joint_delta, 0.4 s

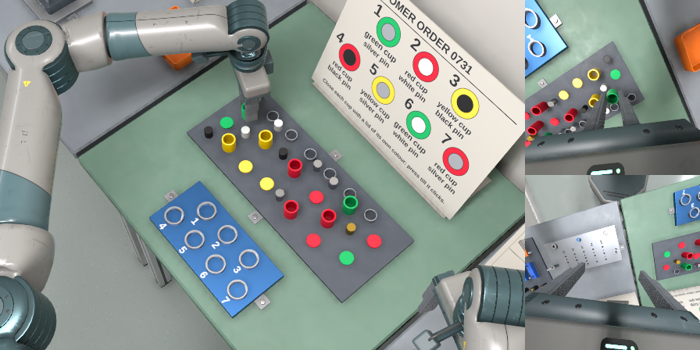R joints 102 5 -82 69 -82 102 -115, 662 38 216, 0 0 -100, 0 100 0, 128. L joints 95 78 -93 90 91 -91 12, 530 618 65, 0 1 -100, 0 100 1, 27. Torso joints 621. Camera 323 -109 1267, 14 43 -89, 96 -30 1

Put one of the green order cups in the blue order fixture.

R500500500499500500499500 L498560524738514479678492
